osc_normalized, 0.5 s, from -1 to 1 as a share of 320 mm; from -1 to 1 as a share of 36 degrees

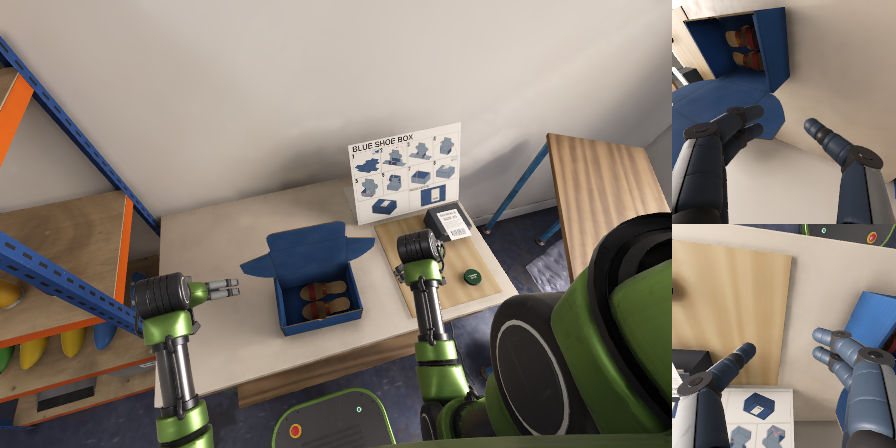R 414 -344 150, 11 6 -99, -19 98 3, 62, tips 0 -40 146, 12 39 146, -12 39 146. L 469 170 221, 30 -51 -80, 23 86 -46, 44, tips 0 31 145, 12 -30 146, -12 -30 146. Base. Head -16 56. Camera 100 -20 972, 54 -15 -83, -28 -96 0

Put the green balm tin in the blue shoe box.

[-0.046, -0.439, 0.002, -0.008, -0.033, 0.180, 0.01, 0.000, 0.000, 0.000, 0.000, 0.000, 0.000, 0.000, 0.000, 0.000, 0.000, 0.000, 0.000, 0.000, 0.000, 0.000, 0.30, 0.000, 0.000, 0.000, 0.000, 0.000, 0.000, 0.000, 0.000, 0.000, 0.000, 0.000, 0.000, 0.000, 0.000]
